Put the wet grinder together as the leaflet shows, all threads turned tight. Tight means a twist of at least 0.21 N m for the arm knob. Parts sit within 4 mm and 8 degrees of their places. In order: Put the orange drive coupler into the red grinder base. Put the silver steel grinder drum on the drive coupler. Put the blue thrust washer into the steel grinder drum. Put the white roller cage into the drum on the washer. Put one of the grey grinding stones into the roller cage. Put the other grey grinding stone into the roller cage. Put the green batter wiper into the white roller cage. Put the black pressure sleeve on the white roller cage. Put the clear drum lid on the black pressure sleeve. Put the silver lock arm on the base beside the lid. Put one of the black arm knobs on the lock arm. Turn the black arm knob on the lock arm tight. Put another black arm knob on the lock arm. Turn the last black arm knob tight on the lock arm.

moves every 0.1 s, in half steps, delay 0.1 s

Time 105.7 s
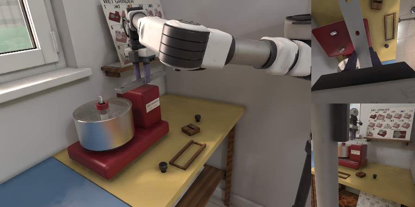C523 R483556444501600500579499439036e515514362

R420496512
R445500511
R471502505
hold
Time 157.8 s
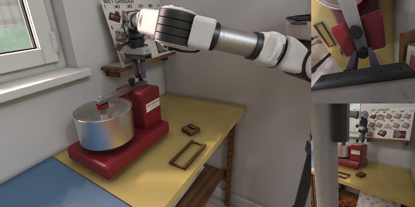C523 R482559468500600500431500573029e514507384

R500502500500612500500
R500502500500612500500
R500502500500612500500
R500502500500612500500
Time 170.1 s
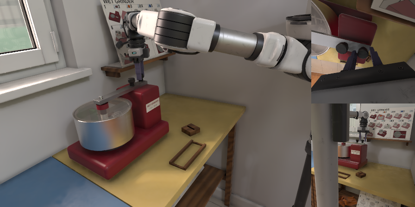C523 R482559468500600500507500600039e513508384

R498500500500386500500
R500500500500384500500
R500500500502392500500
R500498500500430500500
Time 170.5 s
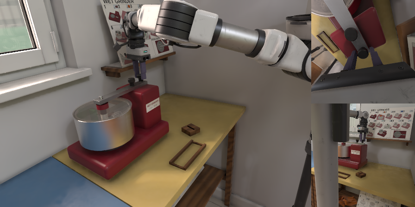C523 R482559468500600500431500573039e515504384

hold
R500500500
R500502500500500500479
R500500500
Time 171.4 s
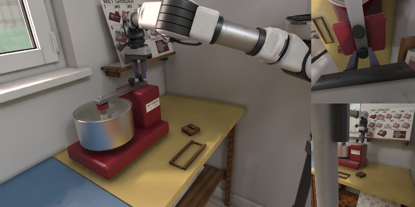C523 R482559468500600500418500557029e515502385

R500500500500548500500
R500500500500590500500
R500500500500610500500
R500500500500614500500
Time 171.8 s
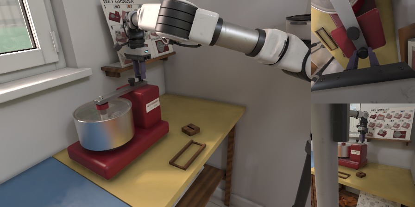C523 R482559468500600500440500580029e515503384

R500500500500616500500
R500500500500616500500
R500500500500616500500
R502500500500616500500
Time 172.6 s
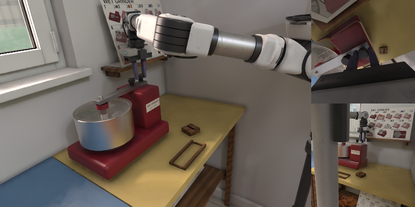C523 R482559468500600500585500552029e512511384

R502500500500616502500
R502500500500616502500
R502500500500616502500
R502500500500616502500
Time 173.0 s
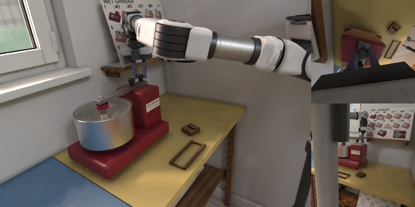C523 R482559468500600500596500471029e512514384

R502500500500616502500
R502500500500616502500
R502500502500616502500
R502500502500616502500
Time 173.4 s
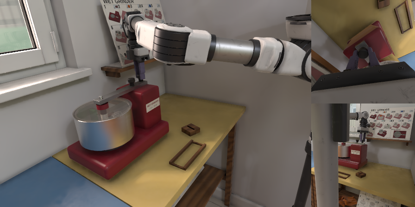C523 R482559468500600500543500410029e511516385

R502500500500616500500e498514500
R502500500500616500500
R502498500500616500500
R502498500500608500500
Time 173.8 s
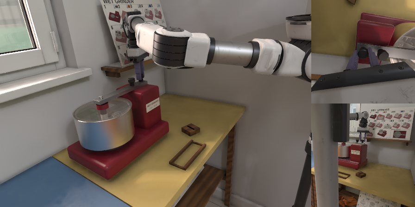C523 R482559468500600500462500408029e511518385

R502498500500570500500
R502498500500528500500
hold
hold
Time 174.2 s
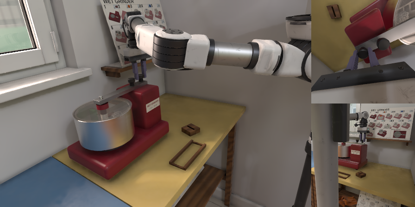C523 R482559468500600500421500439029e511519385

R502498500500500500510
hold
hold
hold
R500502500500490500500
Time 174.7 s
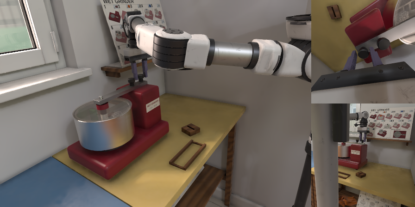C523 R482559468500600500421500439039e511519385

R498502500500452500500
R500500500500412500500
R500498500500390500500
R500500500500384500500
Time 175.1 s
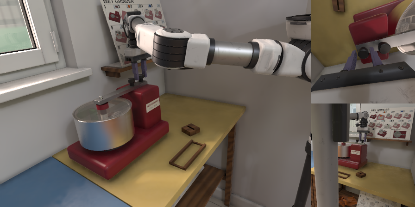C523 R482559468500600500444500417039e511518385

R498500500500384500500e500500502
R500500500500384500500
R500500500502384500500
R500500500502384500500
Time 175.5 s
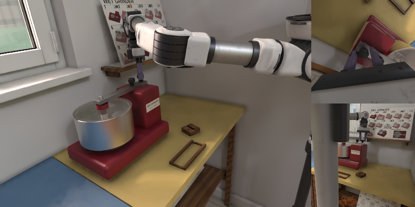C523 R482559468500600499524499403039e511518385

R500500500500384498500
R500500500500384498500
R500500500500384500500
R500500500500386500500
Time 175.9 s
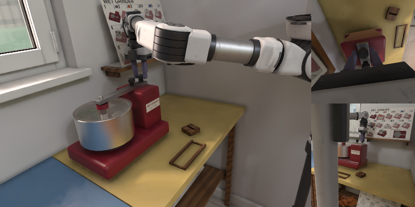C523 R482559468500600500588500453039e511515385

R500500500500386500500
R500500500502384500500
R500500500502384500500
R500500500500384500500
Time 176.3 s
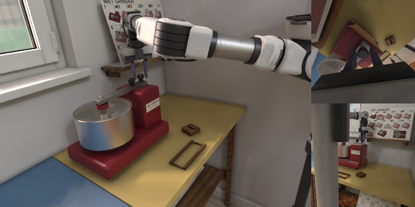C523 R482559468500600500594500534039e512512384

R500498500500384500500
R500500500500384500500
R500500500500384500500
R500498500500384500500
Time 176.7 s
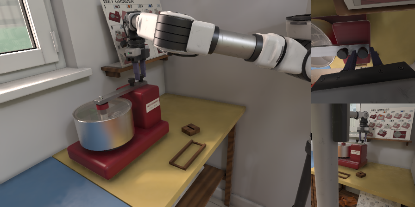C523 R482559468500600500538500593039e513509384

R500500500502384500500
R500500500502386500500
R500500500500386498500
R500498500500392498500
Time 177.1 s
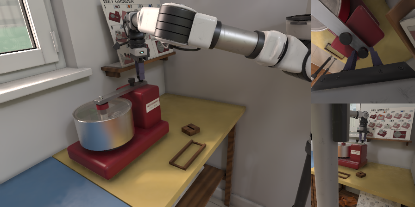C523 R482559468500600500457500590039e514505384

R500500500500430500500
R500500500500472500500
hold
R500500500500500500479
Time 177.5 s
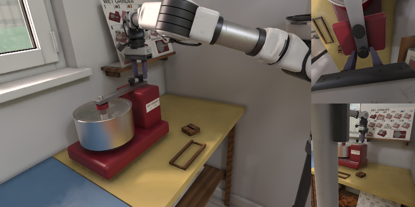C523 R482559468500600500418500557039e515502385

R500500500
hold
hold
hold
hold
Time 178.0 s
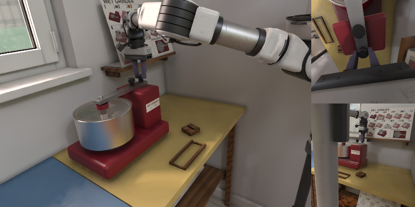C523 R482559468500600500418500557029e515502385

R500500500500508500500
R500500500500548500500
R500500500500590500500
R500500500500610500500
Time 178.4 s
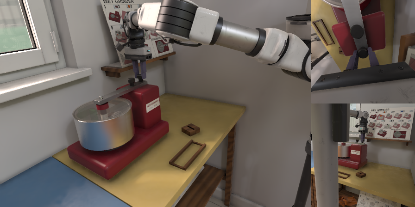C523 R482559468500600500426500567028e515503384

R500500500500614500500
R500500500500616500500
R500500500500616502500
R500500500500616502500
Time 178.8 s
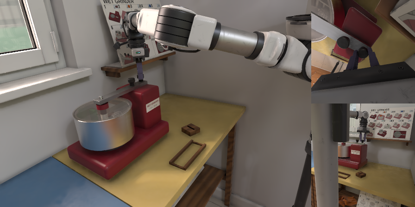C523 R482559468500600500487500599028e514507384

R500500502500616502500
R500500502500616500500
R500500502500616500500
R500500502500616502500
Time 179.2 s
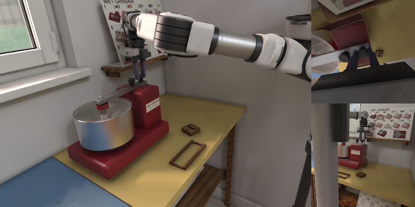C523 R482559468500600500573500569028e513510384

R500500502500616502500
R500500502500616502500
R502500502500616502500
R502500502500616502500
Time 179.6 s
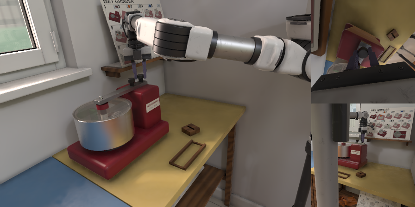C523 R482559468501600500600499492028e512513384

R502500502500616502500
R502500502500616502500e496520504
R502500502500616502500
R502500502500616500500
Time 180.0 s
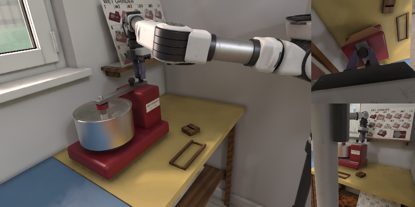C523 R481559468500600500561500421028e511516385

R502500502500616500500
R502500502500616500500
R502500500500616500500
R502500500500616500500
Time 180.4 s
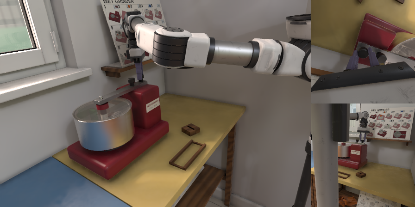C523 R481559468500600500482500402028e511518385

R502500500500610500500
R502500500500570500500
R502500500500528500500
hold
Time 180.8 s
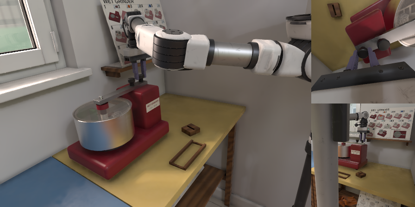C523 R481559468500600500422500437028e511520385

hold
R502500500500498500511
hold
hold
hold
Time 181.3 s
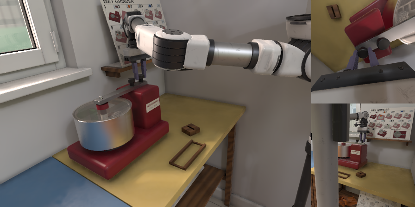C523 R482559468500600500421500439033e511520385

R500500500500492500500
R500500500500456500500
R500500500500416500500
R500500500500396500500
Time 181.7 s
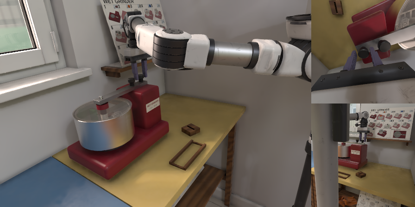C523 R482559469500600500435500424039e511519385

R500500500500392500500
R500498500502392500500
R500500500502392500500
R500500500500392498500
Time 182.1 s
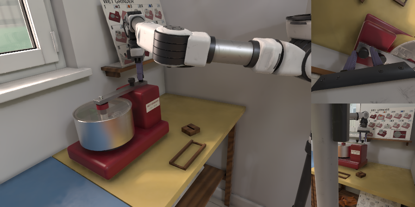C523 R482559469499600500507500400039e511517385

R500500500500390498500
R500500500500390500500e500498502
R500500498500392500500
R500500500500392500500
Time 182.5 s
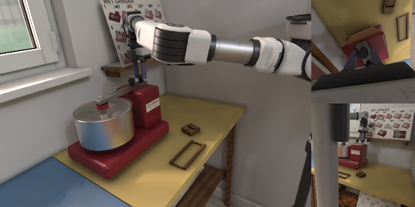C523 R482559468500600500576500435039e511516385

R500498500500392500500
R500500500500392500500
R500500500502392500500
R500500500502392500500
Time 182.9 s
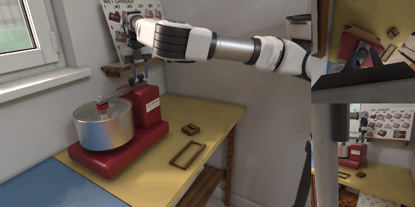C523 R482559468500600499600500507039e512514385

R500500500500392500500
R500500500500390500500
R500500500500390500500
R500500500500392500500
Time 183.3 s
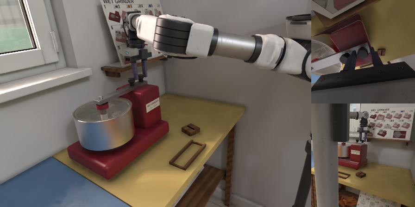C523 R482559469500600500572500569039e512511384

R500500500502392498500
R500498500502392500500
R498500498500392500500
R500500500500392500500
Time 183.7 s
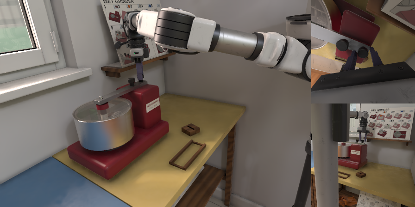C523 R482559468500600500493500600039e513508384

R500500500500390498500
R500498500500390498500
R498500500500392500500
R500500500500392500500
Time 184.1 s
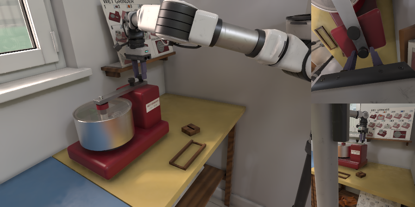C523 R482559468500600500424500565039e515504384

R500500500500398500500
R500498500500436500500
R500500500500476500500
hold
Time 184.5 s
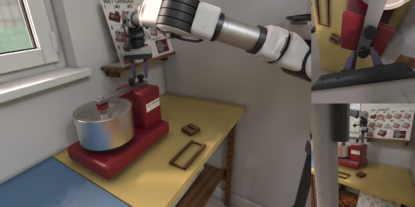C523 R482559468500600500401500513039e516500385

R500500500500500500478
hold
hold
hold
hold
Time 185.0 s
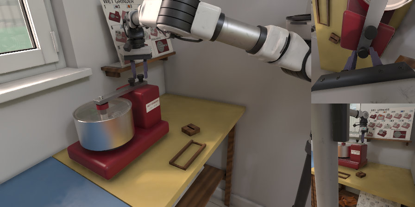C523 R482559468500600500401500512030e516500385

hold
R500500502500508500500
R500500502500544500500
R500500500500582500500
